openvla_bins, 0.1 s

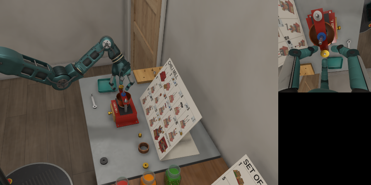R -89 -32 1320, -3 74 67, -91 -29 29, 43, tips 0 -30 152, 26 15 152, -26 15 152. Base. Camera 1025, 3 -74 -67

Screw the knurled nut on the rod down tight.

128 128 128 128 117 118 59 128 128 128 128 128 128 128 128 128 128 128 128
